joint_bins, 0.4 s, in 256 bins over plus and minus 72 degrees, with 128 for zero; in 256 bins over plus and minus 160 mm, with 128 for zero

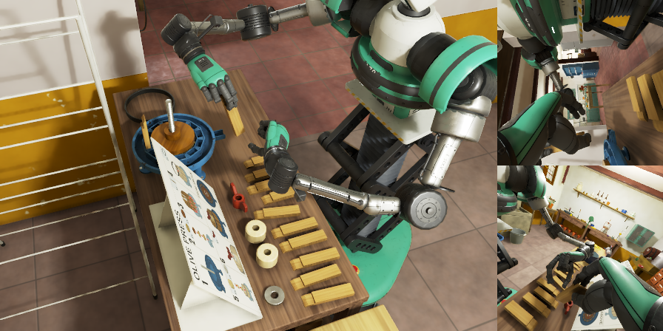R joints 65 36 -39 81 114 -93 -49, 481 -106 256, -25 31 -92, -4 94 33, 10, tips 15 33 124, 24 58 126, 6 59 125, -10 43 56, -22 42 51. L joints 40 27 -37 94 113 -79 -129, 430 -35 167, 24 -83 -50, 87 41 -26, 36, tips 15 -21 124, 24 -72 125, 7 -72 125, -10 -40 65, -21 -39 59. Torso joints 270. Base. Camera 877 710 1018, -33 -59 -74, -88 47 2

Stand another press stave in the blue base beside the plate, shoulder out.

121 150 131 147 116 153 161 0 128 128 128 128 128 128 128 128 128 128 128 128 128 128 128 127 135 113 148 100 150 186 95 128 128 128 128 128 128 128 128 128 128 128 128 128 128 128 129 128 128 128
